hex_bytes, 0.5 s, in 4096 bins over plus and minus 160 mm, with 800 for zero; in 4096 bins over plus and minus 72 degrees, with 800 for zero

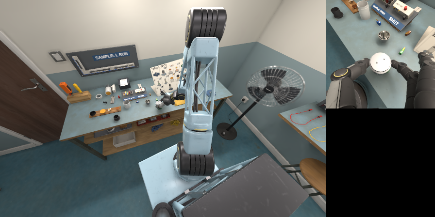R -35 774 664, -63 73 25, 41 4 91, 53, tips 0 -40 176, 30 106 171, 0 36 178, -30 107 171. Base. Camera 857, 0 79 61, 100 0 0

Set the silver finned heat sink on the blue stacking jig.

58CC464926DB770959C0B8008008008007D081680080A80C80080C7F8800800800
